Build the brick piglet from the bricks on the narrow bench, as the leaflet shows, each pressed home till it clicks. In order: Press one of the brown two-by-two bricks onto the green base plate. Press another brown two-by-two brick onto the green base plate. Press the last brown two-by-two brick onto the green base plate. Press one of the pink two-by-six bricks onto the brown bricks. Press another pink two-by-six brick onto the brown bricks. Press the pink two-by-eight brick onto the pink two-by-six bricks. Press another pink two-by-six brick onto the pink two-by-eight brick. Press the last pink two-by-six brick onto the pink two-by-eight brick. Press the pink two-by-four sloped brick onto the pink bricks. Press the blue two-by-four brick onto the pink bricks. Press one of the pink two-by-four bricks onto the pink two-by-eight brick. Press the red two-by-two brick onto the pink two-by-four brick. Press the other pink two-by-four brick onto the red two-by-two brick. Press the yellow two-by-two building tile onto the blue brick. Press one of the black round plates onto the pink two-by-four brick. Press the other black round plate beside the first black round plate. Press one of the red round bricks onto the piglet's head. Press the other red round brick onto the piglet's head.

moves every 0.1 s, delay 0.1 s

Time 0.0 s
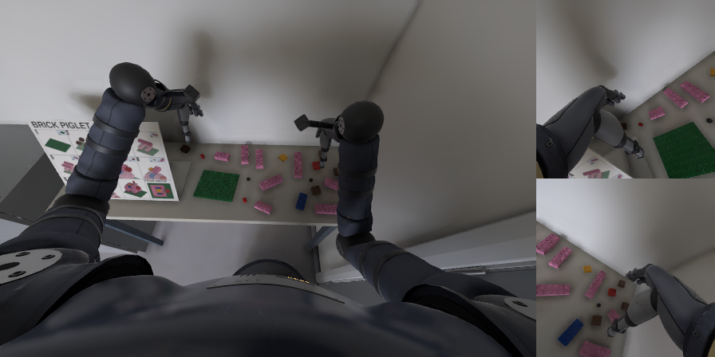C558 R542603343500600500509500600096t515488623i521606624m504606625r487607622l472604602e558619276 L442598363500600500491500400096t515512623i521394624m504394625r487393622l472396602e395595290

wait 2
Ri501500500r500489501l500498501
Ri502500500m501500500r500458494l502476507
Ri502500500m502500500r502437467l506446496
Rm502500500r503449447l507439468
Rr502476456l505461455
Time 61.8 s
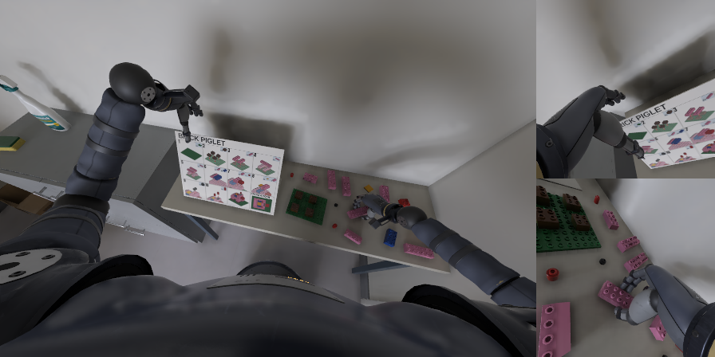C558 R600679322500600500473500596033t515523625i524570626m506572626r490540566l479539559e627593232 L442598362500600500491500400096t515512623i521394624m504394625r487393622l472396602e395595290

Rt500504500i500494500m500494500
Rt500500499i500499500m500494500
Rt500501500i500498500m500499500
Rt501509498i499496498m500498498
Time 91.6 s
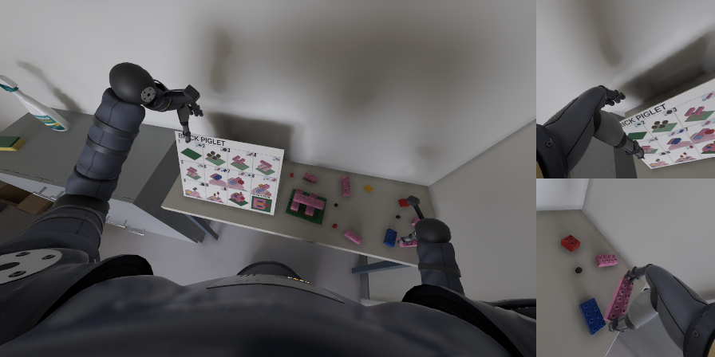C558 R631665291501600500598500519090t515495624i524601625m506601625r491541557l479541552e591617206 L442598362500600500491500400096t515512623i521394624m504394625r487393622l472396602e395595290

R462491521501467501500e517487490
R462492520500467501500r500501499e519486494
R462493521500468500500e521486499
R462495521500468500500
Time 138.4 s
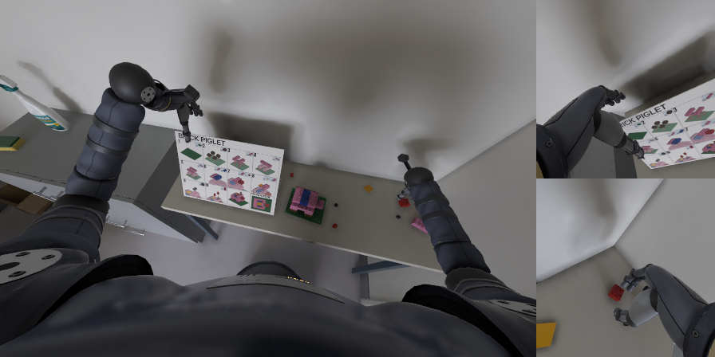C558 R649670333500600500600500505043t515518624i524576625m506576625r490540566l479539560e610609252 L442598362500600500491500400096t515512623i521394624m504394625r487393622l472396602e395595290

R513506501500505499500
hold
hold
hold
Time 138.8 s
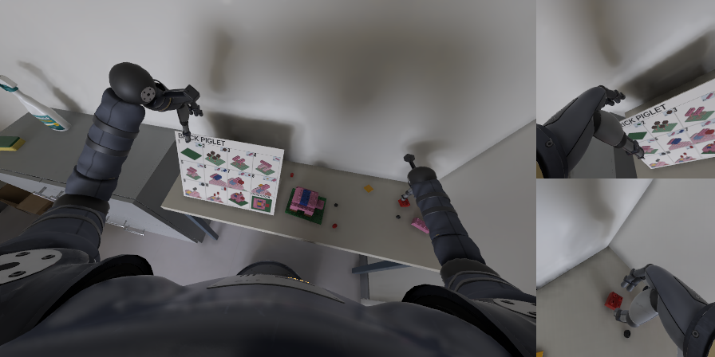C558 R653671333500600500600500501043t515518624i524576625m506576625r490540566l479539560e610609255 L442598362500600500491500400096t515512623i521394624m504394625r487393622l472396602e395595290

R500508499
R500516499500499500500t500502500i500497500m500498500
R500518500t500505500i500498500
R500515500t500503500i500497500m500497500
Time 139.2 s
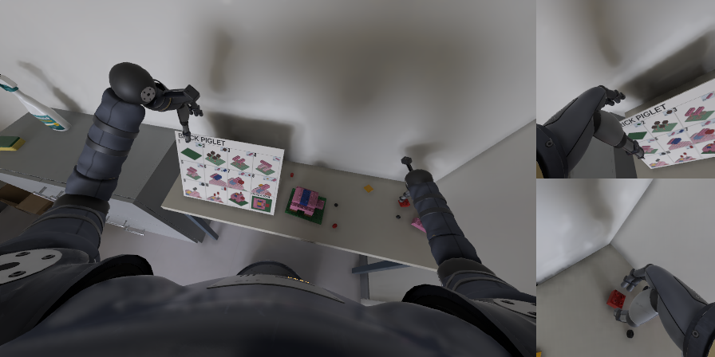C558 R653677333500600500600500502038t515521624i524574625m506574625r490540566l479539560e608610255 L442598362500600500491500400096t515512623i521394624m504394625r487393622l472396602e395595290

R500509500t500504500i500495500m500495500
R500505500t500504500m500495500
R500502500i500495500m500495500
Rt500503500i500495500m500495500
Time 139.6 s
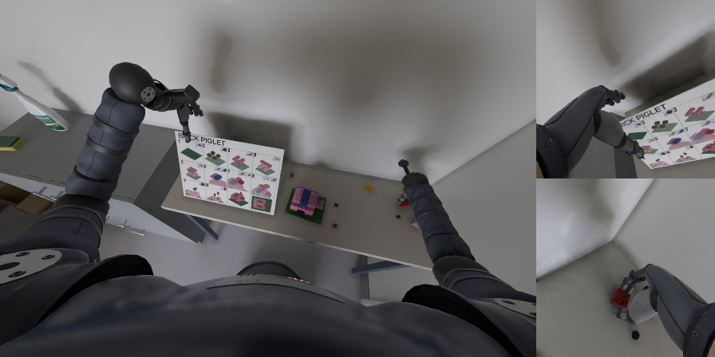C558 R653679333501600500600499502030t515524624i524570625m506569625r490540566l479539560e607610256 L442598362500600500491500400096t515512623i521394624m504394625r487393622l472396602e395595290

Rt500499500i500495500m500495500
Rt500503499i500499499m500499499
Rt501511498i499498499m500497498r500501498l500500498
Rt501519496i499495499m500495498r500500497
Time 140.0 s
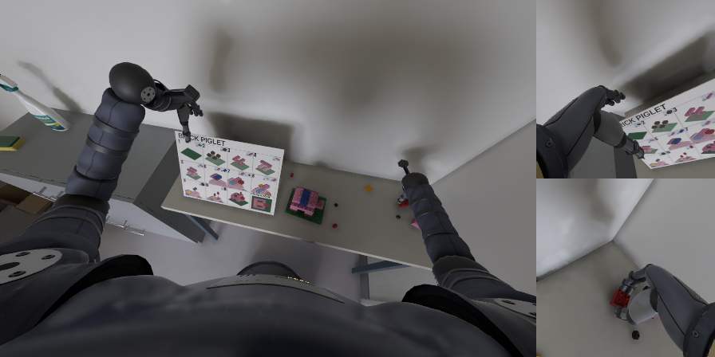C558 R653679333501600500600499502028t515524624i524568625m506568625r490540565l479539559e607610256 L442598362500600500491500400096t515512623i521394624m504394625r487393622l472396602e395595290

R500499500t501517496i499493499m500493498l501500497
R499491500t501516496i499491498m500491497r500500497e506496497
R498483500500499500500i499490498r500500497l501501498
R491475499500496500500t501516496l501500498
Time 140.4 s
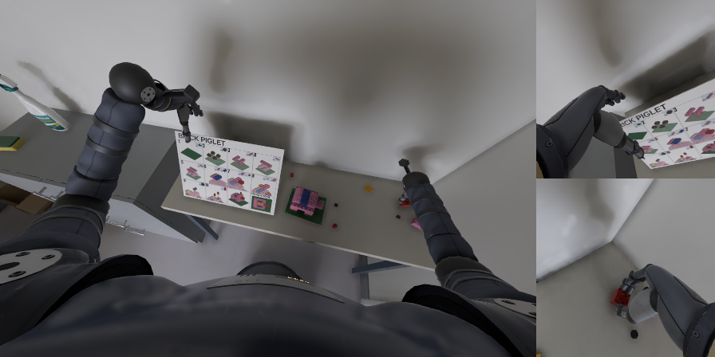C558 R652676333501600500600499502026t515526624i524568625m507568625r490540562l479540556e609609255 L442598362500600500491500400096t515512623i521394624m504394625r487393622l472396602e395595290

R480471498500493500500m499491497r500500497l500500498
R467471498500488500500
R457473497500485500500r500501497l500500498
R449477496499482500500
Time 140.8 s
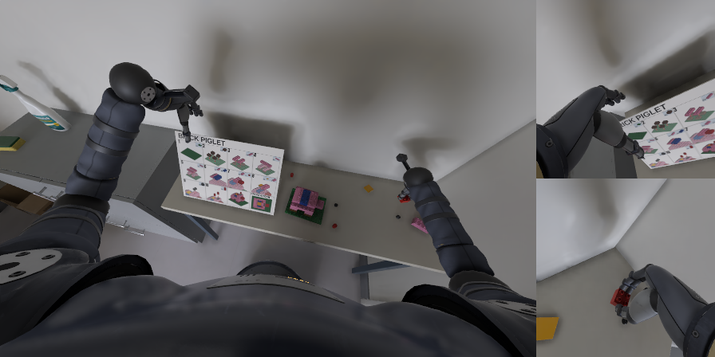C558 R637662332501600501598499521026t515526624i524567626m506567625r490540558l479540553e612609246 L442598362500600500491500400096t515512623i521394624m504394625r487393622l472396602e395595290

R443481496499480500500r500501498l500501498e504499482
R440486496500478501500e503499485
R439489496500478501500e500501489
R438491496499478501500r499501499l500501499e498502494
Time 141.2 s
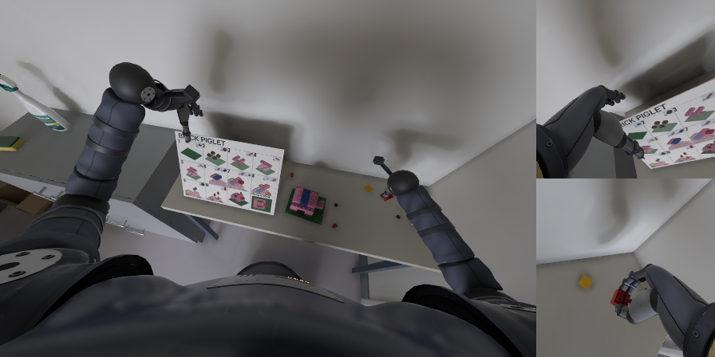C558 R611656330501600500586499551026t515526624i524567626m506567625r490541557l478541552e613609239 L442598362500600500491500400096t515512623i521394624m504394625r487393622l472396602e395595290

R438493496499478501500
R438495496500478501500
R438497496500478501500r500502499
R438498496500478500500
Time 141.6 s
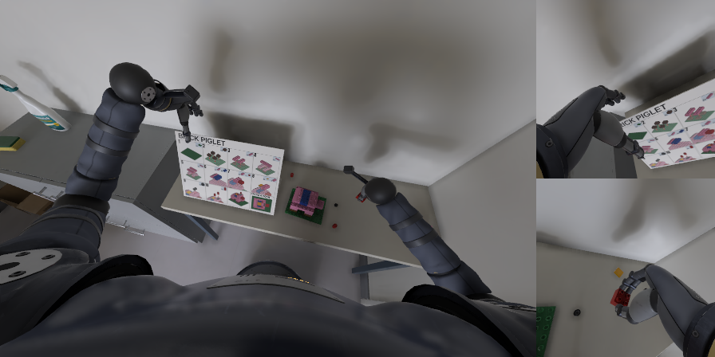C558 R584654328501600500565500576026t515526624i524567626m506567625r490543556l478542551e610612239 L442598362500600500491500400096t515512623i521394624m504394625r487393622l472396602e395595290

R439500497500479500500e489508508
R445502497500481501500e490507509
R452503497500482501500
R461503497500485501500
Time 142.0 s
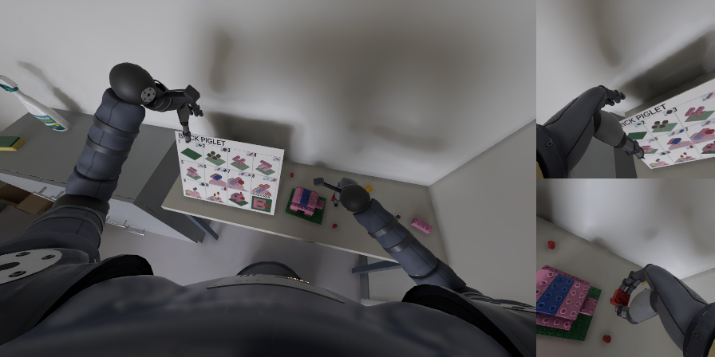C558 R563655327501600500543500590026t515526624i524567626m506567625r490543556l478542551e605615242 L442598362500600500491500400096t515512623i521394624m504394625r487393622l472396602e395595290

R471503498500489501500
R485502499
hold
R500501500500500500500
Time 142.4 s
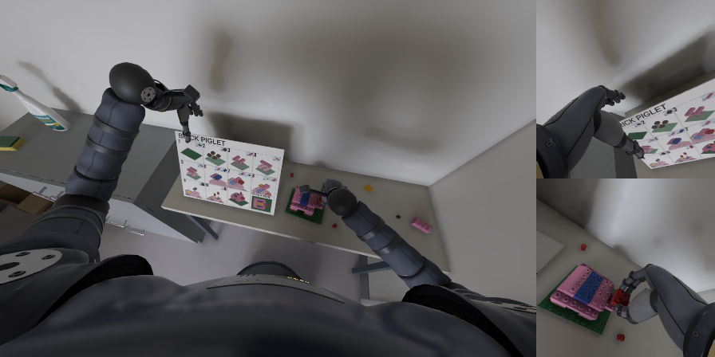C558 R555656326500600500534500594026t515526624i524567626m506567625r490543556l478542551e602617244 L442598362500600500491500400096t515512623i521394624m504394625r487393622l472396602e395595290

hold
hold
hold
R501507500
R501513500
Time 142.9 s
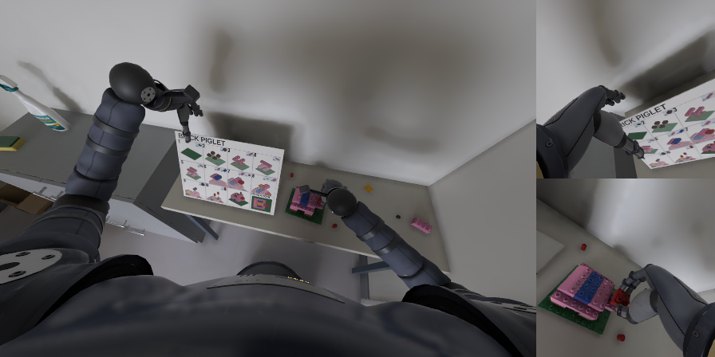C558 R556657326500600500534500594026t515526624i524567626m506567625r490543556l478542551e602617243 L442598362500600500491500400096t515512623i521394624m504394625r487393622l472396602e395595290

R499514500
R498510500
R499506500
R500504500
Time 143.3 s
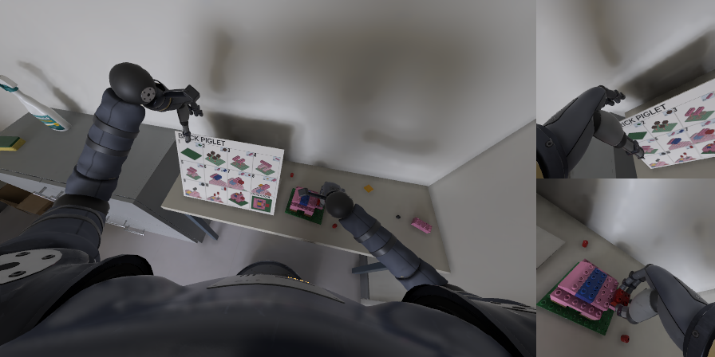C558 R555661327500600500534500594026t515526624i524567626m506567625r490543556l478542551e601618242 L442598362500600500491500400096t515512623i521394624m504394625r487393622l472396602e395595290

R500504500
R500503500
R500502500
hold
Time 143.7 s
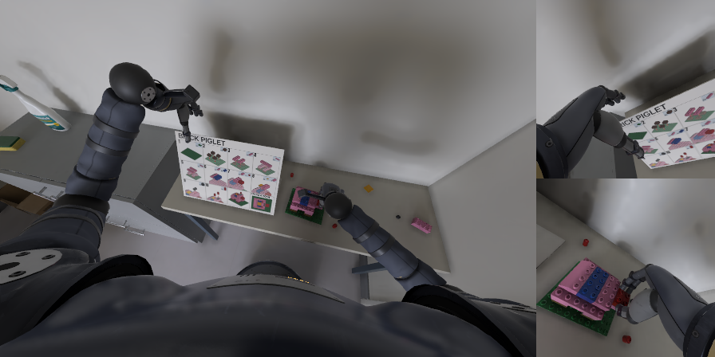C558 R555663327500600500534500594026t515526624i524567626m506567625r490543556l478542551e601618242 L442598362500600500491500400096t515512623i521394624m504394625r487393622l472396602e395595290

hold
Rt503528490i498486495m500487495r500499501
R501502500t505541482i497479492m499480492
R501504499t505542480i497478491m499479491
R501507499t506543480i497478492m499479491r500501500
R501509499
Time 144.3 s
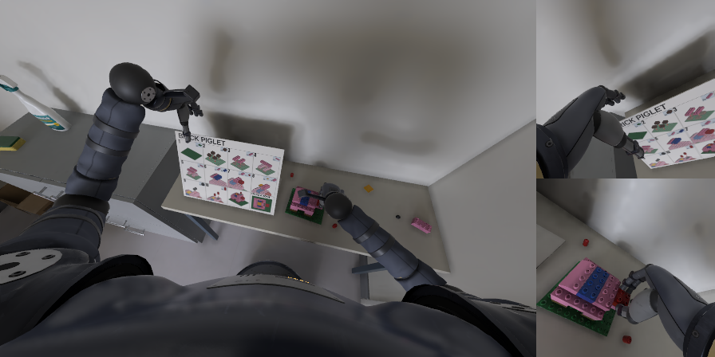C558 R555663327500600501534499594025t515527624i524566625m507567625r490543556l478542551e601618242 L442598363500600500491500400096t515512623i521394624m504394625r487393622l472396602e395595290

R501509499
hold
R501508499
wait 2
R501504499t502523493i499488497m499489497
R500500500500500500500t500499500i500499500m500499500
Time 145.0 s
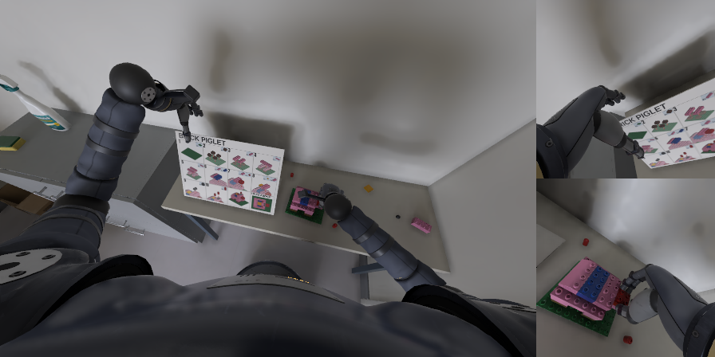C558 R555664327500600501534499594025t515527624i524567625m507567625r490543556l478542551e601618242 L442598363500600500491500400096t515512623i521394624m504394625r487393622l472396602e395595290

R500500500t500498500i500501500m500501500
Rt500498500i499503500m500502500
Rt500498500i500504500m500504500
Rt500493500i500507500m500507500r500499502l500499501
